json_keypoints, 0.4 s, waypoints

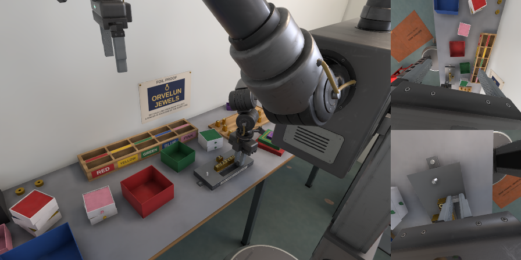R 326 -30 42, 0 0 -100, -100 8 0, 17. L 447 402 526, 0 0 -100, 96 -27 0, 110. Base. Camera -70 665 703, 57 -60 -55, -70 -71 4
{"right": {"points": [325.5, -29.7, 162.2, 344.0, -31.2, 42.2, 307.4, -28.3, 42.2]}, "left": {"points": [446.5, 402.5, 646.5, 509.2, 384.6, 526.6, 384.1, 419.9, 526.4]}, "base": [0.0, 0.0, 0.000]}

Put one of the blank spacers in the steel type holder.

{"right": {"points": [325.5, -30.0, 164.1, 351.6, -32.0, 44.1, 300.0, -27.9, 44.0]}, "left": {"points": [446.5, 402.3, 646.5, 509.2, 384.5, 526.6, 384.1, 419.7, 526.5]}, "base": [-0.1, 0.0, 0.000]}
